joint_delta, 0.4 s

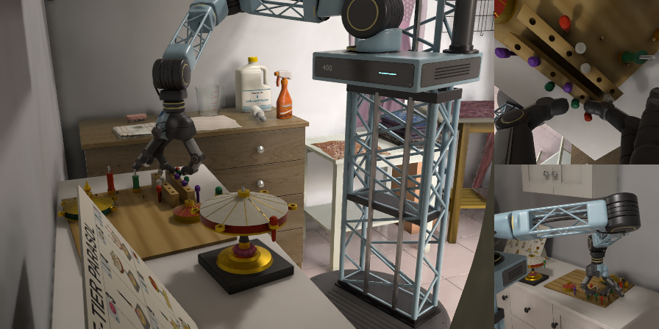R joints 76 80 64 116 -92 62 103, 564 -253 854, 0 1 -100, 43 -90 0, 23, tips 0 -25 158, 30 125 157, 0 22 160, -30 125 157. Torso joints 636. Base. Camera 1204 899 1283, -58 -76 -30, -79 61 -2

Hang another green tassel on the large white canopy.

R500500500501500500501487t500506500i500499500m500492500r500500500
